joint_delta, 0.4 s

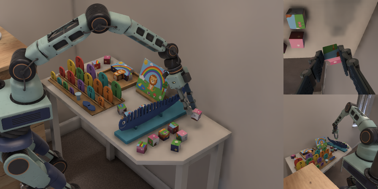R joints 21 53 10 75 -43 38 -108, 683 -259 116, 25 -38 -89, 84 54 1, 35. Torso joints 337. Base. Camera -292 -1671 1312, 38 74 -55, 89 -45 1

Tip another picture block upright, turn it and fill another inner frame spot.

R574406634481709758427490
